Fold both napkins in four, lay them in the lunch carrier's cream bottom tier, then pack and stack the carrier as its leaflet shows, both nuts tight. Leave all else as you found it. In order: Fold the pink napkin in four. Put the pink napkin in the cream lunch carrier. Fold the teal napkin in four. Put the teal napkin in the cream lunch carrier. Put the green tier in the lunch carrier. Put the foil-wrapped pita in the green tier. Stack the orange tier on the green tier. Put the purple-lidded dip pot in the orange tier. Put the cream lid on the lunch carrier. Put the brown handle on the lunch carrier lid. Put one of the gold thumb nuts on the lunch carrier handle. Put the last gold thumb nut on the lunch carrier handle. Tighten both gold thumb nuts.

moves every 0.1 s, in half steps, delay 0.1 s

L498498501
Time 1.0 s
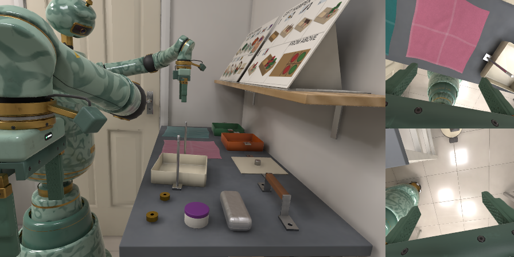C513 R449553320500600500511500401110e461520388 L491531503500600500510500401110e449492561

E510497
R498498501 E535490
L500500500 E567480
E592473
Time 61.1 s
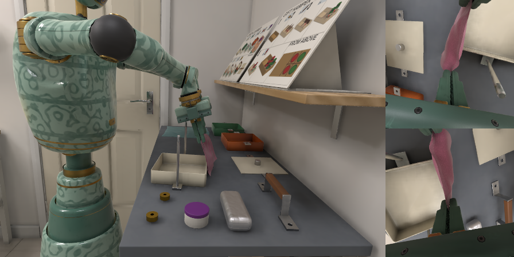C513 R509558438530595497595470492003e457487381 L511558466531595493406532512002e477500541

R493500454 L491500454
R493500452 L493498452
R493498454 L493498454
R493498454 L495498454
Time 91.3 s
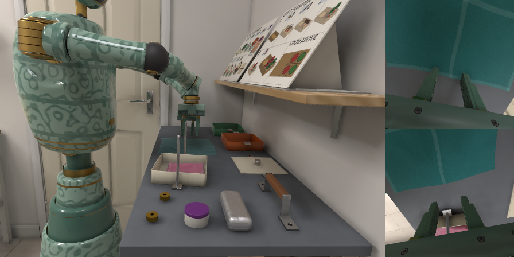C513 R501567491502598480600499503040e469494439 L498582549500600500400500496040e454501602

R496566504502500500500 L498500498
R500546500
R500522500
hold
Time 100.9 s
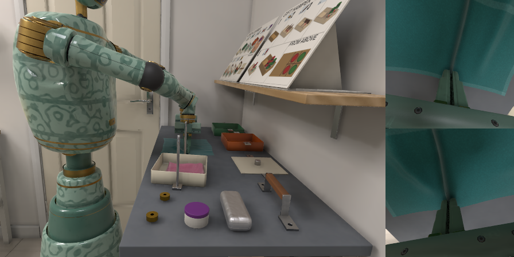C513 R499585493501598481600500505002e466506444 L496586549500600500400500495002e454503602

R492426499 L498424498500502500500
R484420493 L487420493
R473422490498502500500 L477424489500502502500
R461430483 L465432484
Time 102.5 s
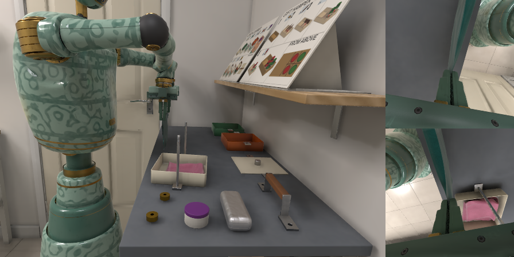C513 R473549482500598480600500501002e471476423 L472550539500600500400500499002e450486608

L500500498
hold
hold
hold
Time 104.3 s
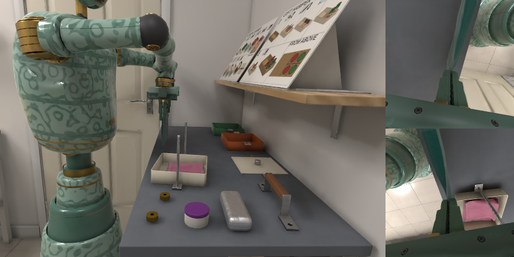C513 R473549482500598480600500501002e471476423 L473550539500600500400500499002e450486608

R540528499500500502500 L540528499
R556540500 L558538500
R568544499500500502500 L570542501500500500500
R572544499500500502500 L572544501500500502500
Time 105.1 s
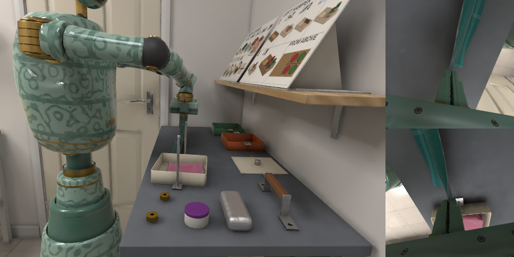C513 R495565482497598480600504500002e471491428 L494565539496600500400496499002e458494599

R546552501502500500500 L548552501
R544552499 L544552499500500500500e518524469
R542552499500500500500 L540550501e518522469
R532544500 L532542502
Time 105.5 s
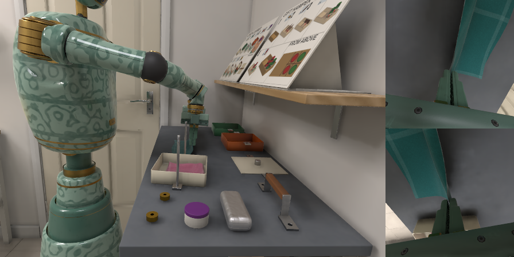C513 R505575482495598481600505500002e469500435 L505576539494600500400494499002e462500593

R522534501 L524532500500500500500
R512518501 L512518499
L504506500
hold
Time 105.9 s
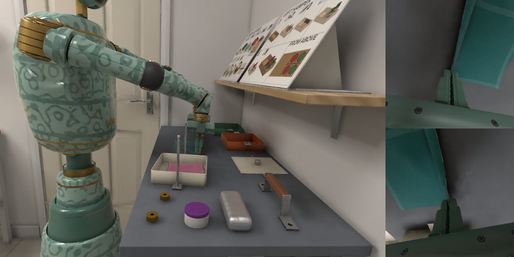C513 R510583482494598480600506500002e466506443 L510584539494600500400494499002e465504588

hold
hold
hold
R502500500
hold
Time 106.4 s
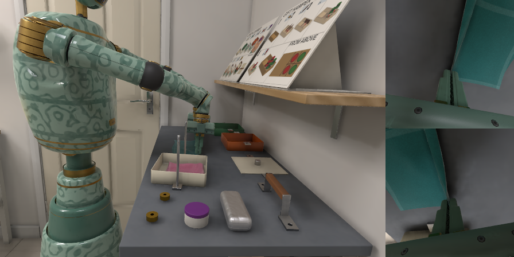C513 R510583482495598480600505500002e466506443 L510584539494600500400494499002e464504588

hold
hold
R500498500500500500540 L498498500500500500538
R500498500500500500540
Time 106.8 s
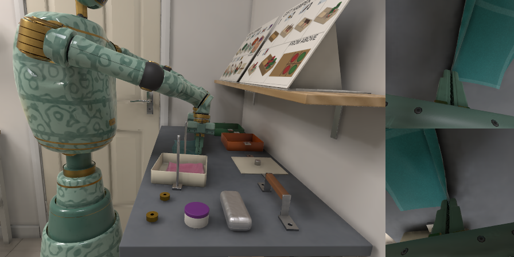C513 R510583482495598480600505500002e466506443 L510584539494600500400494499002e464504588

R498498500500500500540
R498498500500500500517
hold
hold
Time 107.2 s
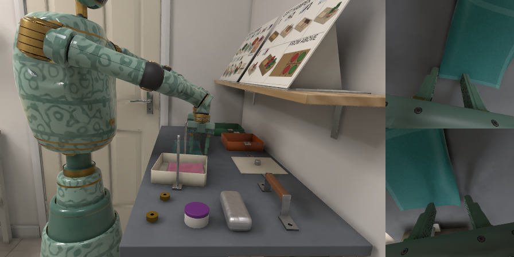C513 R510583482495598480600505500051e466506443 L510583539494600500400494499040e464504588

R500496500 L500496500
R500492500 L500492500
R498482500 L500478498500500498500
R498468498500500498500 L498462498500500496500
R494460500502504494500 L498456494500510494500
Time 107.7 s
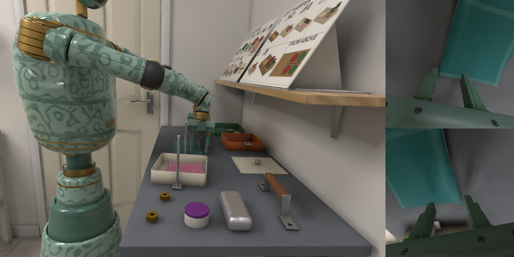C513 R510580482495598480600505500051e466505442 L510580539495600500400495499040e464503589

R484460505503514492500 L499464484500526496500
R467470510505528490500 L500476474500542498500
R451486515509544489500e509472459 L502490464498554500500
R439498520511554489500 L503498460498562500500
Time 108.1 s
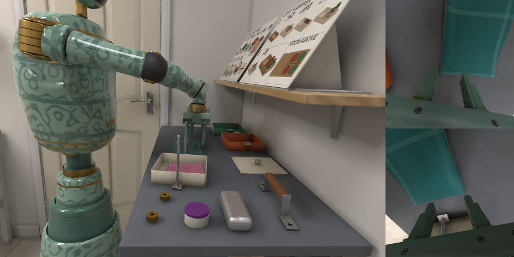C513 R506573484500599484599498486051e469499435 L510574535498600500402498521040e465500589

R435500520513558489500 L503500460498564500500
R435502520513560489500 L501500462498564500500
R437502520513560489500 L501500460498564500500
R441502524513558489500 L501502460498564498500
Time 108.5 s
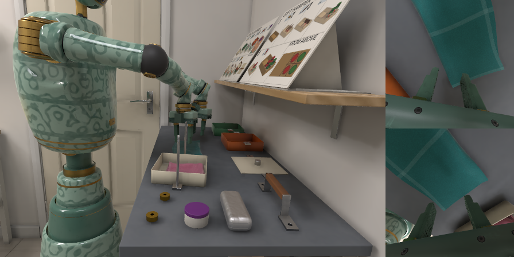C513 R493574488504600492584493446051e470495428 L511574526497600500423498563040e468502583

R444502526513556489500 L501502460498564498500
R454500531511558487500 L501500460498566500500
R466500538511558487500 L501500460498566500500
R481500547513558489500 L501502462498564500500
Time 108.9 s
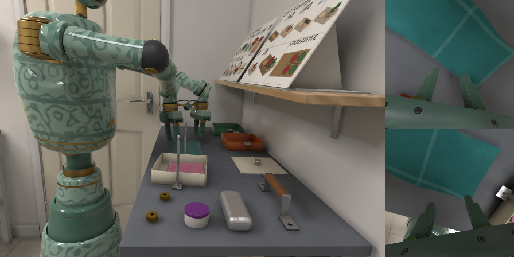C513 R482574494511599498554492416051e471492428 L511574518496600500460499592040e470505577

R496500556513558489500 L504506464498564500500
R506500558513556487500 L502516474498550500500
R510506557513556487500 L499532484500526500500
R509516544509542491500 L499530492
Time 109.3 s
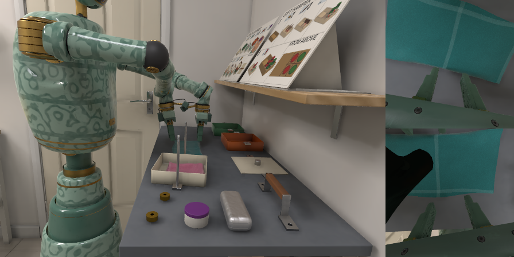C513 R482574506520598501515498401051e470491437 L511577511496600500499500600040e472508570

R506528526504520496500 L500516496
R503528510502506498500
R500514502
hold
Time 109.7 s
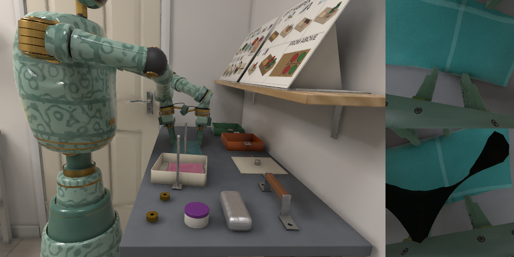C513 R483579510523597500500501400051e468495445 L512580510496600500500500600040e471510568

hold
hold
R500502500 L500500500
R504516504500504500500 L502510500500504498500
R507530508500506500500 L504520498500508498500
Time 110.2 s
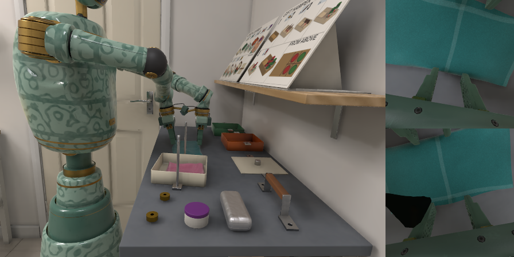C513 R483580511523597501500501400051e468495444 L512581511496600500500500600040e471510568

R504532506500506500500 L502524498
R500526502 L500522500500504500500
R498516500500502500500 L500516500
R498510500 L500510500
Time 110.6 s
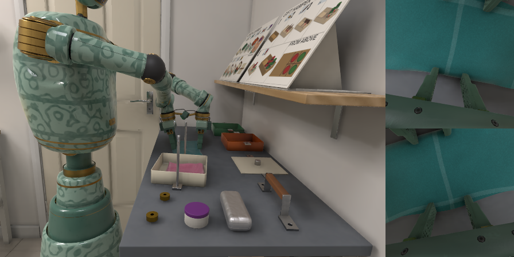C513 R484586512523597500496501400051e466500447 L512585510497600500505500600040e471513567

R500506500 L500508500
R500508500 L498508500
L500508500
R500506500 L500508500
